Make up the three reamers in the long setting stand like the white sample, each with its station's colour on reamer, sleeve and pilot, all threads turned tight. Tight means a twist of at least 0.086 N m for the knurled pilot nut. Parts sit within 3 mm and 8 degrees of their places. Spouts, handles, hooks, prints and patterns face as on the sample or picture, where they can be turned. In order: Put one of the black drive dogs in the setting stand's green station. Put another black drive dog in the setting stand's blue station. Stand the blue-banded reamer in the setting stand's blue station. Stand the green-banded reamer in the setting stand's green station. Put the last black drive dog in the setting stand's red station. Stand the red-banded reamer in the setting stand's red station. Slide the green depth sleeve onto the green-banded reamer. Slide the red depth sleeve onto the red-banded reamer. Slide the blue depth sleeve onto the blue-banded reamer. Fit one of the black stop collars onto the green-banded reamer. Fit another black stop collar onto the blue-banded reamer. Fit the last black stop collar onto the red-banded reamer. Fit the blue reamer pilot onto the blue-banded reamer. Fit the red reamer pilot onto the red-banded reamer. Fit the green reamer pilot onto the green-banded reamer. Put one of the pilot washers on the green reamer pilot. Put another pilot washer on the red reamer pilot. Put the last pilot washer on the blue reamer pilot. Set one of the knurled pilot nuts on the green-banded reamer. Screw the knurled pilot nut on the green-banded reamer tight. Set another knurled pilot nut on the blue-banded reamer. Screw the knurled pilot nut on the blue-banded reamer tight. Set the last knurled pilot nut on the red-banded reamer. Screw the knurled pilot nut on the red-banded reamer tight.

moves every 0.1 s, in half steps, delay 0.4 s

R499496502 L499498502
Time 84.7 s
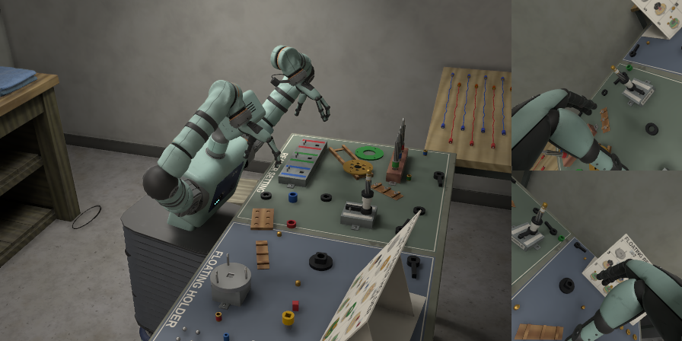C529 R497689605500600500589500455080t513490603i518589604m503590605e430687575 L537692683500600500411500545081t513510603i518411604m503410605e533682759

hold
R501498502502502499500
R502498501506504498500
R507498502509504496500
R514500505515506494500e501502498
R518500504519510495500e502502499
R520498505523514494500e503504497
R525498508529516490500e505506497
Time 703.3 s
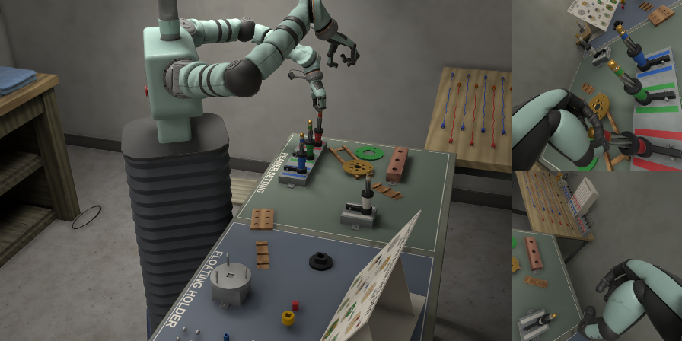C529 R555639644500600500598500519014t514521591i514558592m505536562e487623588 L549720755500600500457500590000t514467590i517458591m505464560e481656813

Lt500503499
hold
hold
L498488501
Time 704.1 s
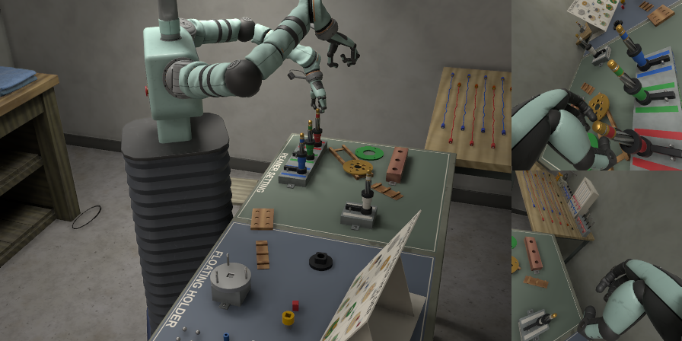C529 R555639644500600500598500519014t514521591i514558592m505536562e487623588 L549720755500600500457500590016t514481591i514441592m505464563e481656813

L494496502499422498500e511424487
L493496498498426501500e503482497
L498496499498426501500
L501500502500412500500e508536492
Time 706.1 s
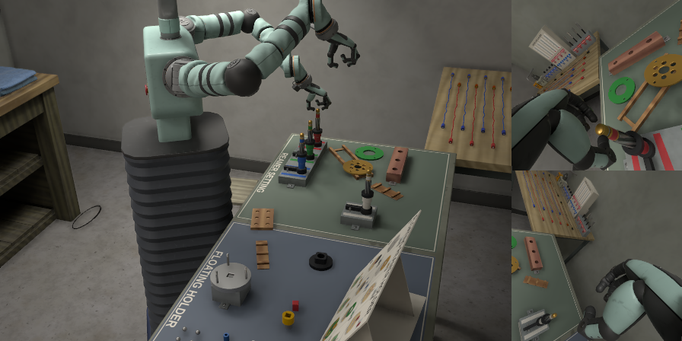C529 R555639644500600500598500519014t514521591i514558592m505536562e486623588 L549720755500600500401500487013t514479590i514443591m505463562e485647808

Li500505500
Li501505500
Li501505500
Lt501499500i501505500
Lt500498500i500505500
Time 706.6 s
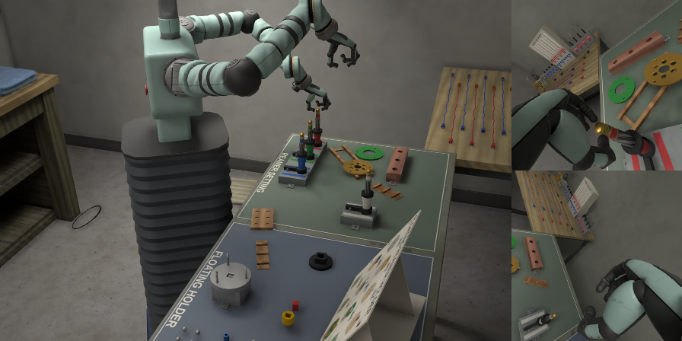C529 R555639644500600500598500519014t514521591i514558592m505536562e486623588 L549720755500600500401500487010t514476591i514444592m505463562e485647809

Lt500502499i500502499
Lt500497497i500504497m500500499
Lt501493495i502507495m500500497
L498498501500506500500t501490496i502508496
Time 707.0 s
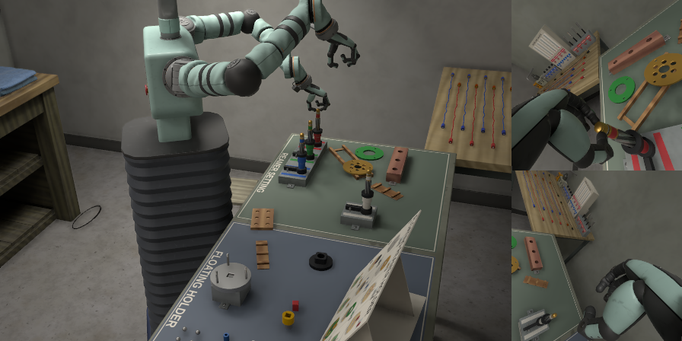C529 R555639644500600500598500519014t514521591i514558592m505536562e486623588 L549720755500600500401500487005t515474591i515450592m505464562e485647809

L498498501500546500500t501491496i502509496m500500497
L497498503501586502500m500500497
L495498503498590501500t501489495i501511494e485472521
L497498503498578501500t501487494i501512493m500500497
L499498502500570500500t501485492i501513491
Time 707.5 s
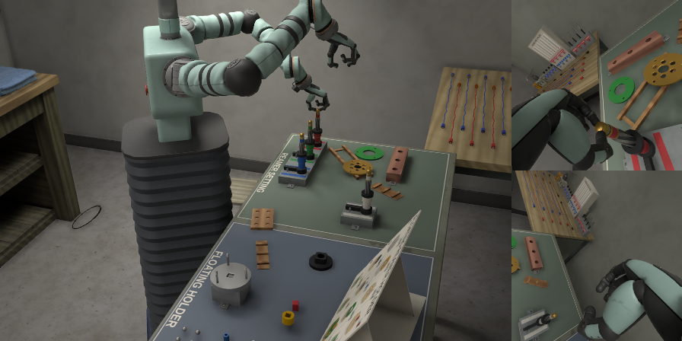C529 R556639644500600500598500519014t514521591i514558592m505536562e486623588 L549720755500600500400500494003t515473590i516452591m505464559e484647810

L502492499499564498500t501490495i501509494m500500497
L499494498499558498500t502489495i502511495
L496496499498540499500t500503503i499497504m500500503
Lt500498503i500500503m500500508
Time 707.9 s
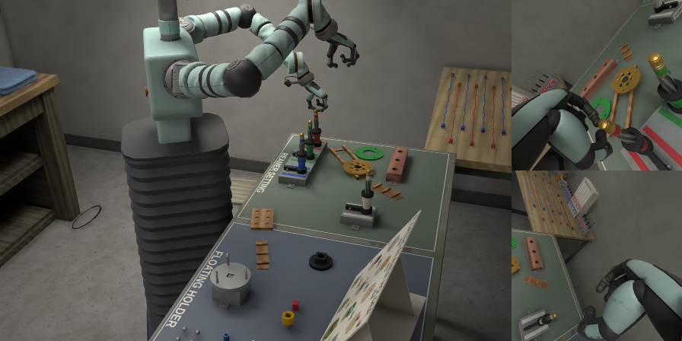C529 R555639644500600500598500519014t514521591i514558592m505536562e487624588 L549721756499600501415499553000t515467587i517458588m505464556e482642812

Lt500497502i500499502
hold
Lt501496497i501505497
Lt502491494i502510494m500500498
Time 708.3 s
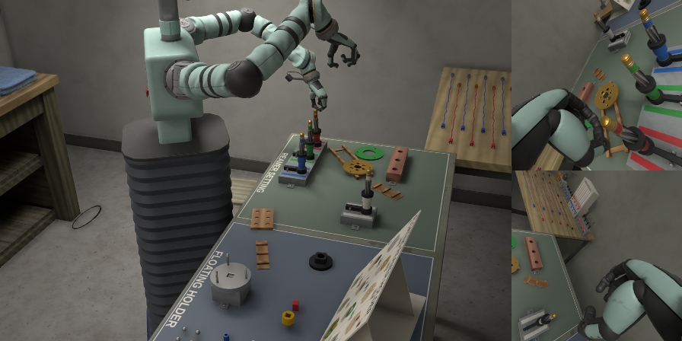C529 R556639644500600500598500519014t514521591i514558592m505536562e487624588 L550720755500600500438500578000t515467589i516459590m506464555e481648813

Lt501493495i501508495m500500497
Lt500500499i500501498m500500498
Lt500509500i499488500m500500501
Lt500514500i498485500
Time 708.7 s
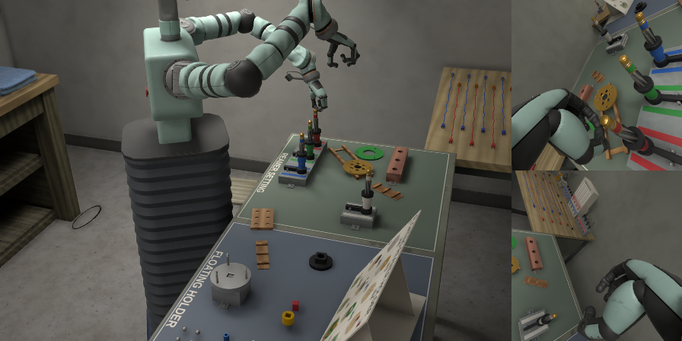C529 R555639644500600500598500519014t514521591i514558592m505536562e487624588 L549720755500600500439500579000t515466591i517457592m506464562e481648814

Lt500514502i498484501m500500502
hold
Lt500504500
hold
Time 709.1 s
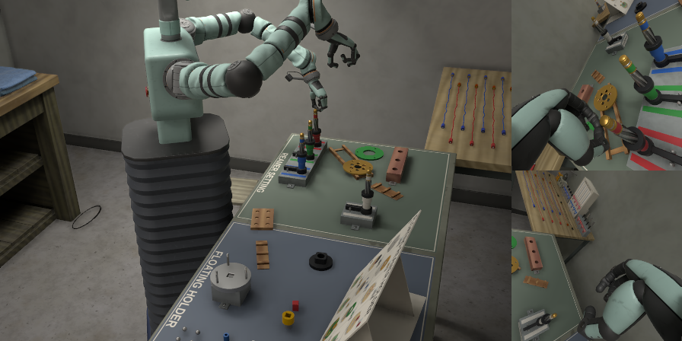C529 R555639644500600500598500519014t514521591i514558592m505536562e487624588 L549720755500600500439500579000t514470590i516453591m506464560e481648814

L498498501500492500500
L498498501500466500500
L497498503502444499500
L494496500501434502500e505474495
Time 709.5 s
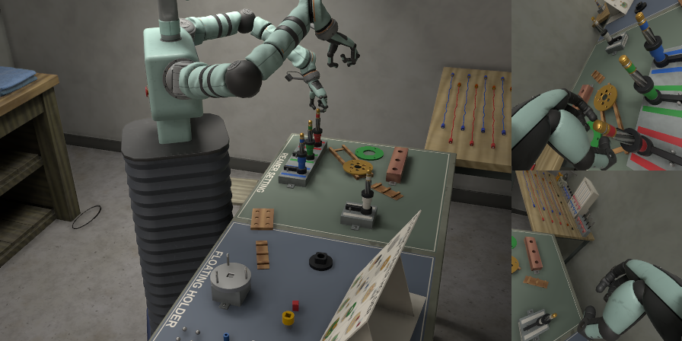C529 R555639644500600500598500519014t514521591i514558592m505536562e487624588 L549720755500600500439500579016t514481591i514440592m506464562e481648814

L493496498498426501500
L499496502499420498500
L503494503499414498500
L501496502499416498500t500499500e526512466
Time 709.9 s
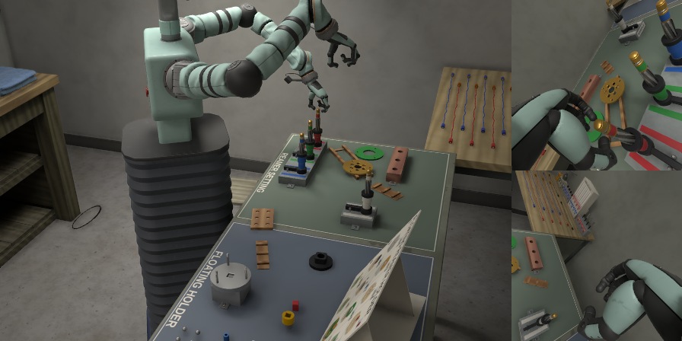C529 R555638644500600500598500519014t514521591i514558592m505536562e487624588 L549720756500600501419499558016t514481591i514440592m506464562e483640812

L499496498499448498500t500497499i500503499
Lt500498500i500502500
L498498499t500497499i500504499
Lt500494498i501506498m500500498
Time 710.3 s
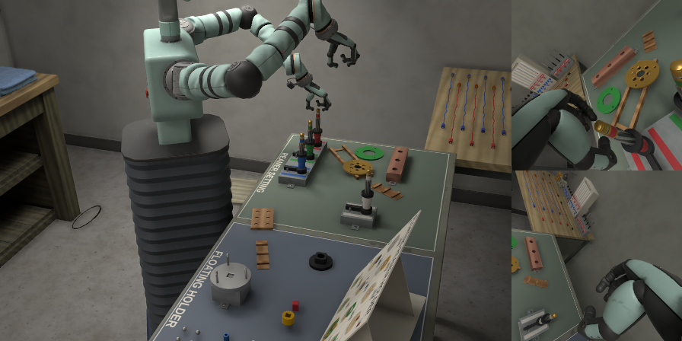C529 R555638644500600500598500519014t514521591i514558592m505536562e487624588 L549720756500600500400500501016t514481591i514440592m506464562e485645809

Lt499500500i500501500m500500501
Lt500500501i500502501
Lt500499501i500503501
Lt501497501
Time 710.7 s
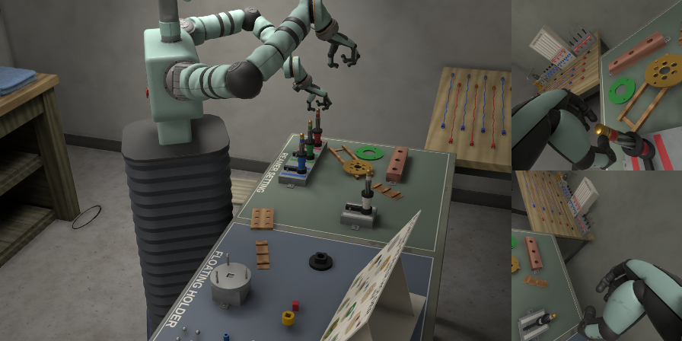C529 R556639644500600500598500519014t514521591i514558592m505536562e487624588 L550720755500600500401500487012t514478590i514443591m506464562e486645808

Lt501496500i501505500
Lt500496500i500505500
Lt500497500i500505500
Lt500499499i500503499m500500499
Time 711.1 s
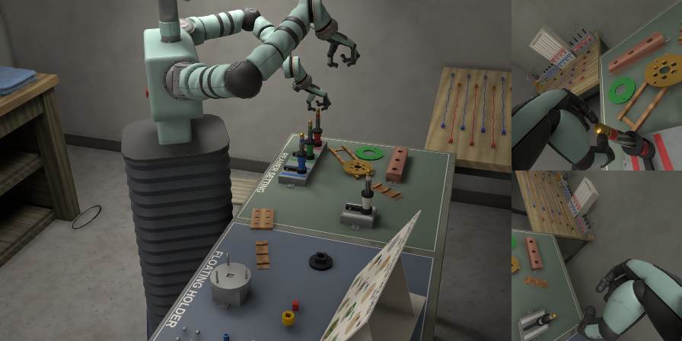C529 R555639644500600500598500519014t514521591i514558592m505536562e487624588 L550720755500600500401500487008t514476590i515447591m506464563e486645808

Lt501492496i502508495m500500498
Lt502486492i503513491m500500497
Lt502485492i503513491m500500497
L496496501500510500500t502483491i503515490m500500497
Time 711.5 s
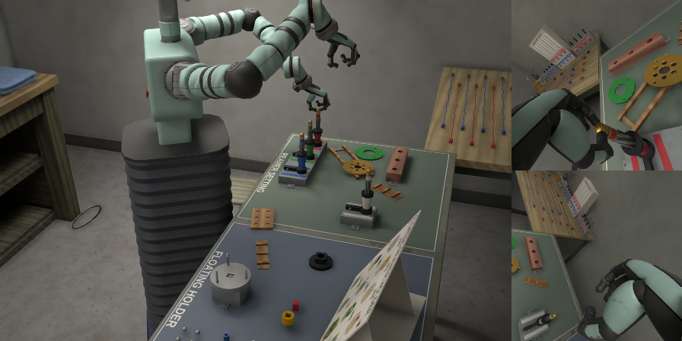C529 R555639644500600500598500519014t514521591i514558592m505536562e487624588 L550720755500600500401500487004t514474591i515451592m506464563e486645808

L496498501500550500500m500500497
L496498501500586500500i503515491e480488526
L497498503500588500500m500500497
L497498503500574500500e504460491
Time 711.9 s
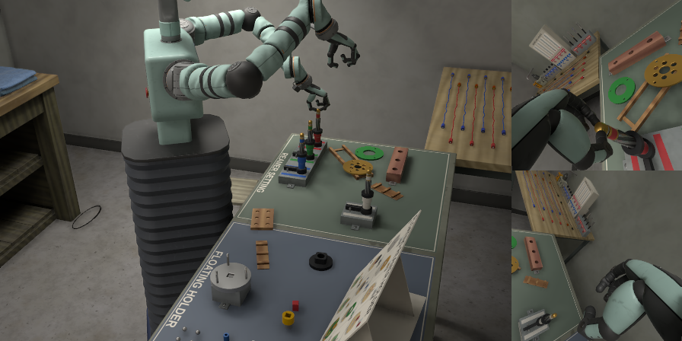C529 R556639644500600500598500519014t514521591i514558592m505536562e487624588 L550720755500600500401500490003t515473590i515451591m506464559e486645808

L499498502500564500500e504474491
L502498501499556498500m500500498
L500498500499546498500t499487493i503514492
L496498501498530501500t499486492i503515490m500499498
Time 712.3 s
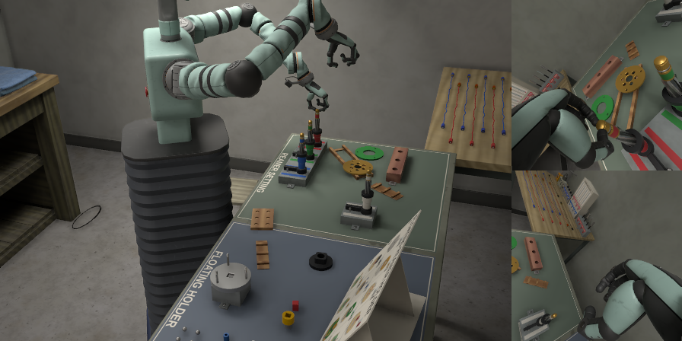C529 R555638644500600500598500519014t514521591i514558592m505536562e487624588 L549720755500600500409499542002t517472590i515451591m506464556e483642812

Lt499488493i503513492
L494496502500504500500t501488494i502510494
L496496499t500493497i501507497m500499499
Lt499499503i500500503m500501509
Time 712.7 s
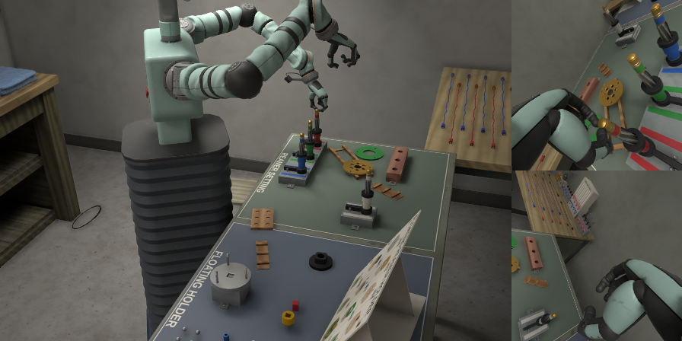C529 R556639644500600500598500519014t514521591i514558592m505536562e487624588 L550720755500600500432500574000t516467588i516458589m506463554e482644812

Lt499498502
Lt499497501
Lt500496498i500504498
Lt501492495i501508495m500500498
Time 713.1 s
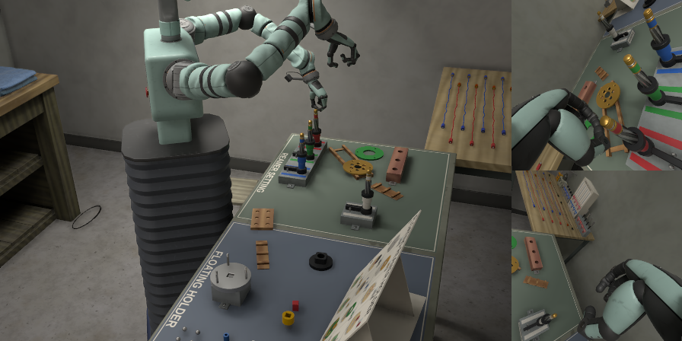C529 R555638644500600500598500519014t514521591i514558592m505536562e487624588 L550720755500600500434500575000t515466589i517458590m506463554e482644813

L496498499
Lm500500497
L498496499m500500497
hold
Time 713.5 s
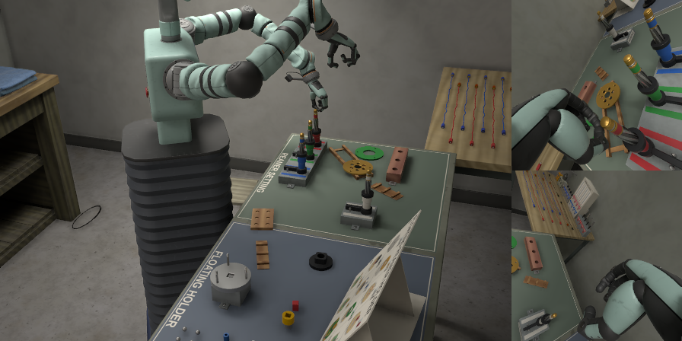C529 R556639644500600500598500519014t514521591i514558592m505536562e487624588 L550720755500600500434500575000t514465591i516458592m506464561e482645813

Lm500500497
hold
Lm500500497
hold
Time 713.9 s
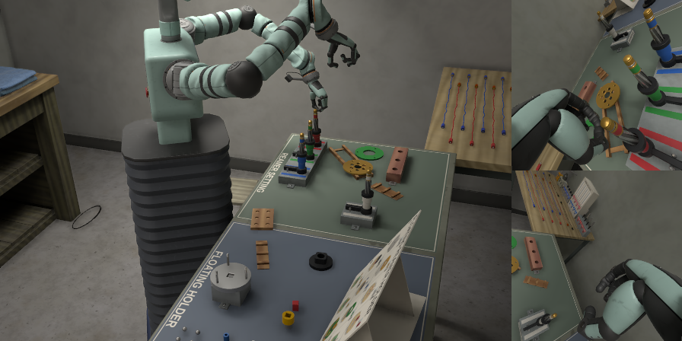C529 R555639644500600500598500519014t514521591i514558592m505536562e487624588 L550720755500600500434500575000t514465591i517458592m506464558e482644812

hold
Lm500499499
Lm500499499
hold
Lm500499499
hold
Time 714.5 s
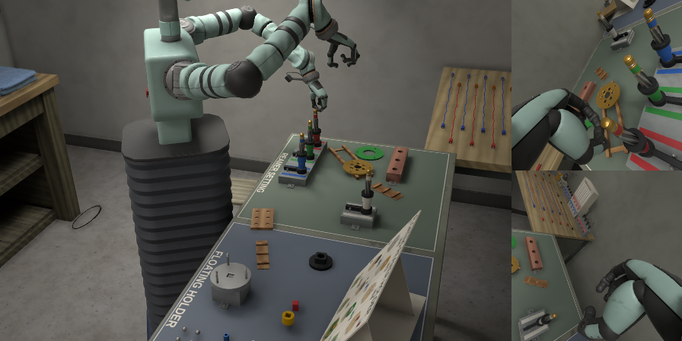C529 R555639644500600500598500519014t514521591i514558592m505536562e487624588 L550720755500600500434500575000t514465591i517458592m506464554e482644812

hold
hold
hold
hold
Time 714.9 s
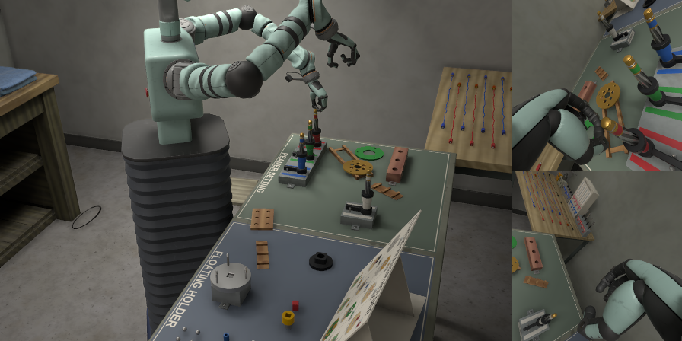C529 R555639644500600500598500519014t514521591i514558592m505536562e487624588 L550720755500600500434500575000t514465591i517458592m506462553e482644812

Lt501493496i500507496
Lt501500498i500500498m500501503
Lt500510500i498489500m500500505
Lt499516500i496482500m500501508
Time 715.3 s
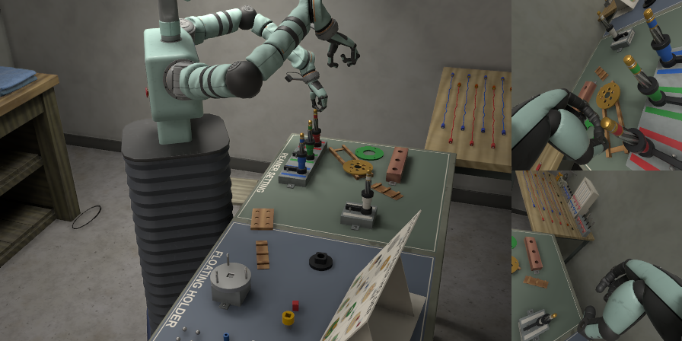C529 R555639644500600500598500519014t514521591i514558592m505536562e487624588 L550720755500600500434500575000t514465591i517458592m506462553e482644812

Lt499514501m500501507
Lt500510501i498490500m499500505
Lt500504500
Lm500500501
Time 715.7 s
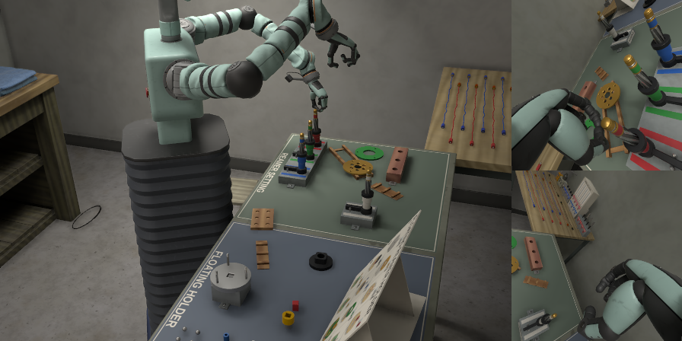C529 R556639644500600500598500519014t514521591i514558592m505536562e487624588 L550720755500600500434500575000t515469590i517453591m506463556e482644812

L499494502
L496480501
L496462501t499504500i499496500
L494444502t498509500i498491500e495466503
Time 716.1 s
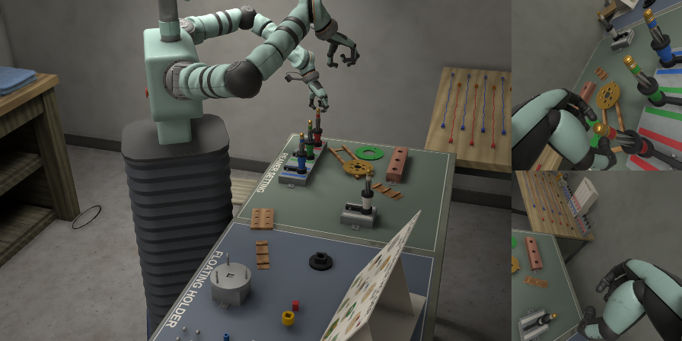C529 R555639644500600500598500519014t514521591i514558592m505536562e487624588 L550720755500600500434500575018t514482591i514440591m505463562e482644812

L486432502t499513506i499486507e486454510
L467430507t500515511i499483513
L450434513t500516513i500483512
L438430516t500516507i501487505
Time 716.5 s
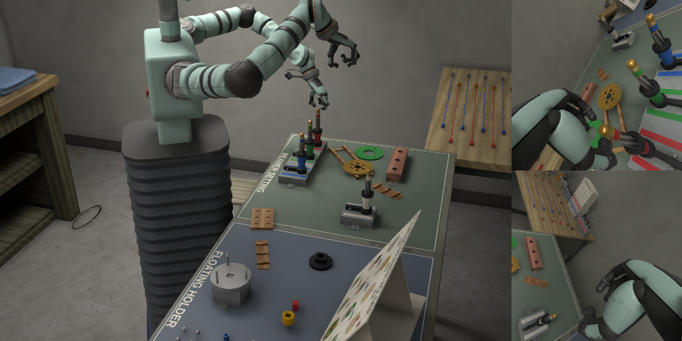C529 R556639644500600500598500519014t514521591i514558592m505536562e487624588 L550715755500600500434500575020t513483591i514438591m506464563e481640813

L430426518t501510502
L428424519t500506499i500498499
L434430515
L451448511i500496499
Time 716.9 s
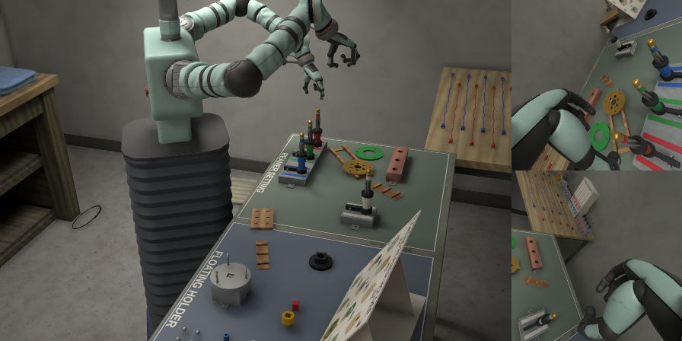C529 R555639644500600500598500519014t514521591i514558592m505536562e487624588 L544702756500600500434500575046t513499602i512418604m506464563e476631817

L470466506e473480507
L486484502
L496494501
hold
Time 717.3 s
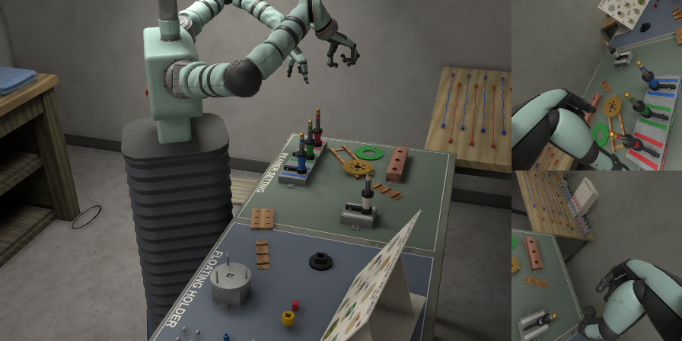C529 R555638644500600500598500519014t514521591i514558592m505536562e487624588 L528685760501600500433501575058t513510603i513415605m506464563e460620826

hold
hold
hold
hold
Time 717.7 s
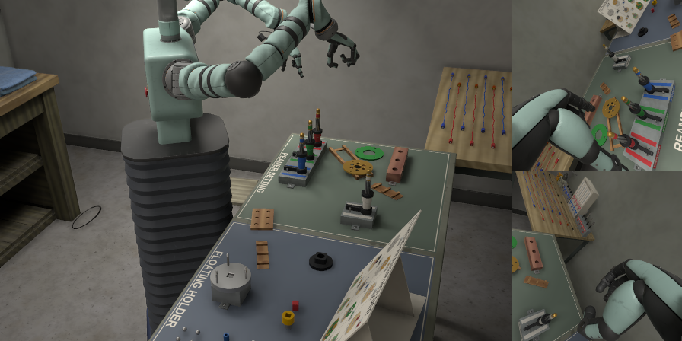C529 R556639644500600500598500519014t514521591i514558592m505536562e487624588 L526682760500600500434500575060t513510603i513412604m506464563e458619826

hold
hold
hold
hold
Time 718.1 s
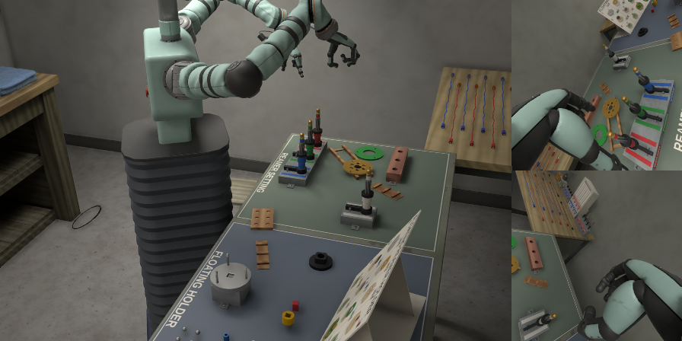C529 R555638644500600500598500519014t514521591i514558592m505536562e487624588 L525682761500600500434500575060t513510603i513412604m506464563e458619826

hold
hold
hold
hold
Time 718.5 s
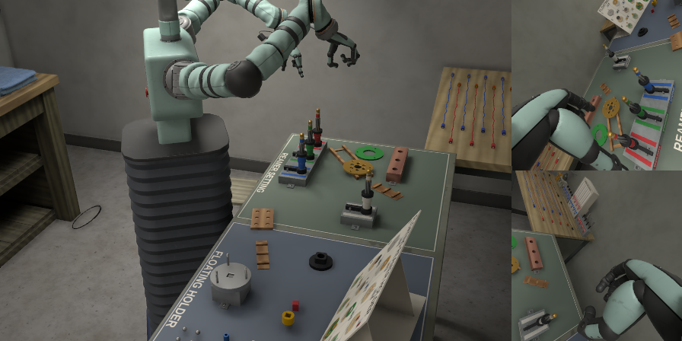C529 R555639644500600500598500519014t514521591i514558592m505536562e487624588 L526682761500600500434500575060t513510603i513412604m506464563e458619826

hold
hold
hold
hold
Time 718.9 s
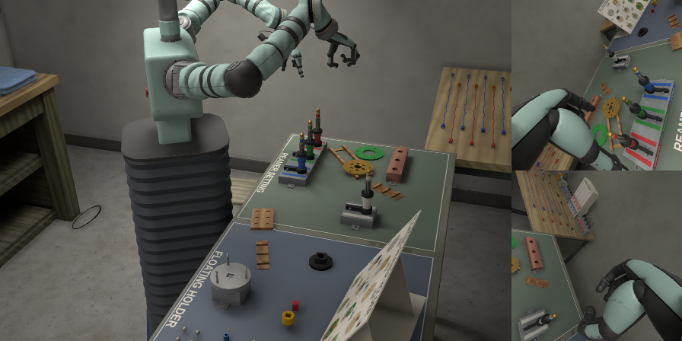C529 R555639644500600500598500519014t514521591i514558592m505536562e487624588 L526682761500600500434500575060t513510603i513412604m506464563e458619826

done
